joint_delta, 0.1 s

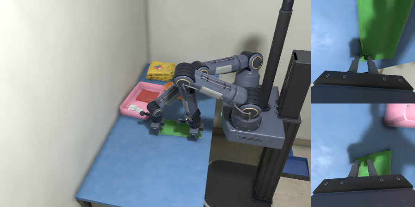R joints -36 99 -13 34 -17 70 46, 535 104 20, -1 -31 -95, -1 -95 31, 25. L joints 3 62 -1 124 -37 3 33, 298 102 21, -14 -30 -94, -1 -95 30, 26. Torso joints 591. Base. Camera 190 1301 1159, 23 -76 -60, -96 -26 -3

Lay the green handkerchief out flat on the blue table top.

R515454525578516412487501 L389506432501535503545500 B500500500
